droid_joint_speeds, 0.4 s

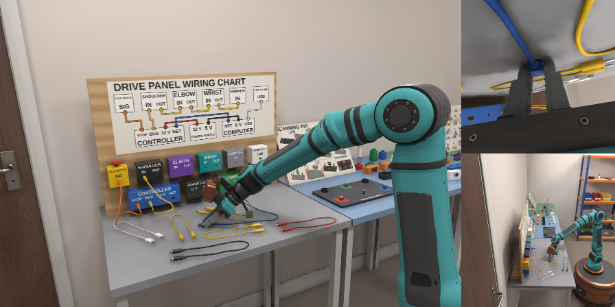R joints -29 4 119 62 42 -96, 589 445 16, 10 73 -67, -99 14 0, 15. Camera -416 562 517, 95 -20 -24, -22 -98 -4

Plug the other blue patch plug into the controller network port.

[0.00, -0.02, -0.03, -0.05, 0.03, 0.06, 1.00]
